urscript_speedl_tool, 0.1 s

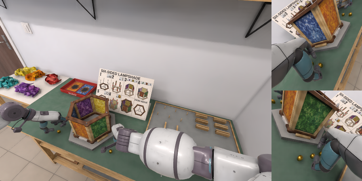R -73 688 392, -2 100 5, -29 -6 96, 17, tips 24 32 133, 25 84 135, 9 54 93. L -458 688 466, 4 100 3, -80 5 -60, 17, tips 24 -32 133, 26 -84 135, 8 -54 93. Base. Camera 723, 3 62 79, 100 -5 0

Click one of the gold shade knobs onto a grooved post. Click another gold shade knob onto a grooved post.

speedl(in_tool([0.000, -0.001, 0.021, 0.00, 0.00, 0.00]), a=5) # right
rq_move(223) # right
set_thumb([0.002, 0.031, 0.000]) # right
set_index([0.000, -0.032, 0.000]) # right
set_middle([0.000, 0.000, 0.000]) # right
speedl(in_tool([0.000, 0.001, 0.026, 0.00, 0.00, 0.00]), a=5) # left
rq_move(223) # left
set_thumb([0.001, -0.023, 0.003]) # left
set_index([0.004, 0.024, -0.005]) # left
set_middle([0.000, 0.000, 0.000]) # left
set_base([0.000, 0.000, 0.00])
